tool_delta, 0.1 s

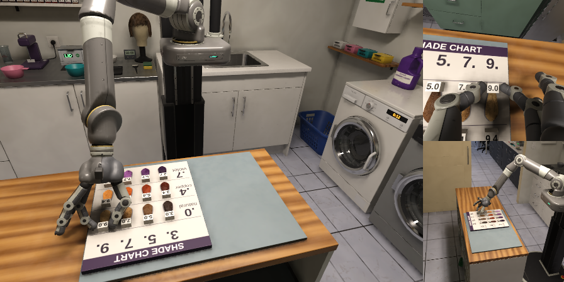R -274 564 473, 5 83 -55, -97 -10 -23, 28, tips 0 -27 176, 30 95 176, 0 24 178, -30 100 175. Base. Camera 617, 2 53 85, 100 -4 0

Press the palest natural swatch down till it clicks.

R503500495500500500505t500498500i500514493m500503500r500512493
